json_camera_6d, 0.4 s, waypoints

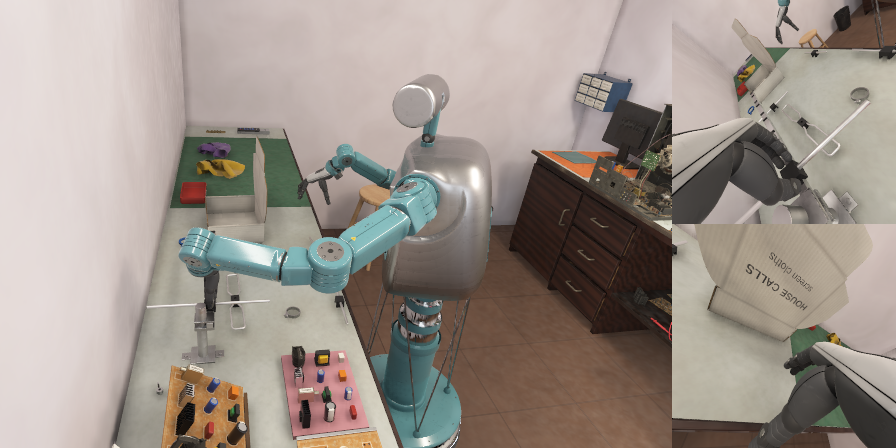R -86 -99 1834, -9 88 47, -96 -21 20, 96, tips 15 -12 123, 21 106 124, 4 106 125. L -312 188 1166, -8 92 39, 18 40 -90, 26, tips 14 -27 124, 21 -68 125, 4 -69 125. Base. Camera 886, 9 -88 -47
{"right": {"position": [-0.086, -0.099, 1.834], "rotation": [-0.273, 0.431, -0.860, -0.957, -0.210, 0.199], "gripper": 0.096, "thumb": [0.015, -0.012, 0.123], "index": [0.021, 0.106, 0.124], "middle": [0.004, 0.106, 0.125]}, "left": {"position": [-0.312, 0.188, 1.166], "rotation": [0.980, -0.002, 0.199, 0.183, 0.400, -0.898], "gripper": 0.026, "thumb": [0.014, -0.027, 0.124], "index": [0.021, -0.068, 0.125], "middle": [0.004, -0.069, 0.125]}, "base": [0.000, 0.000, 0.000]}

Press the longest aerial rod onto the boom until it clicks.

{"right": {"position": [-0.086, -0.099, 1.834], "rotation": [-0.273, 0.431, -0.860, -0.957, -0.210, 0.199], "gripper": 0.096, "thumb": [0.015, -0.012, 0.123], "index": [0.021, 0.106, 0.124], "middle": [0.004, 0.106, 0.125]}, "left": {"position": [-0.312, 0.178, 1.161], "rotation": [0.980, -0.004, 0.197, 0.179, 0.434, -0.883], "gripper": 0.028, "thumb": [0.015, -0.025, 0.124], "index": [0.021, -0.069, 0.125], "middle": [0.004, -0.068, 0.125]}, "base": [0.000, 0.000, 0.000]}
